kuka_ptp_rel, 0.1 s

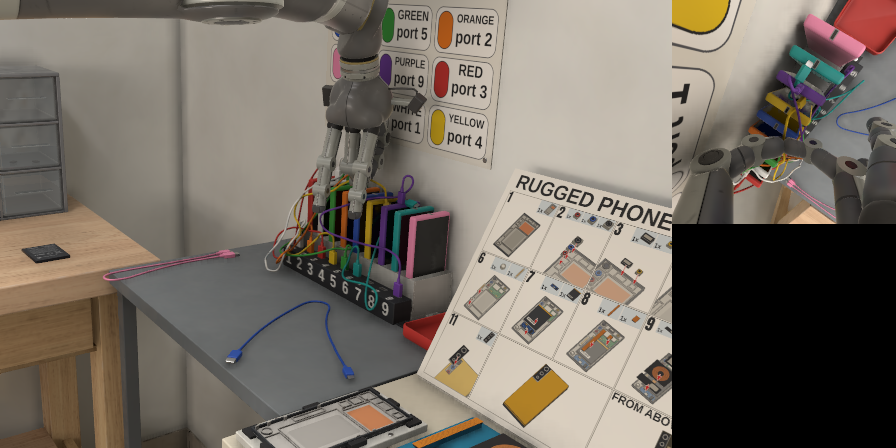R joints 54 87 83 74 116 -82 36, 773 -182 191, 25 4 -97, -96 -13 -26, 0, tips 0 -11 159, 30 111 168, 0 8 161, -30 112 167. Torso joints 911. Base. Camera -263 -810 473, 80 53 -29, 56 -83 4

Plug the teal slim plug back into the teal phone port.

PTP_REL {A1 -0.01, A2 0.02, A3 0.00, A4 -0.05, A5 0.01, A6 0.00, A7 -0.04}
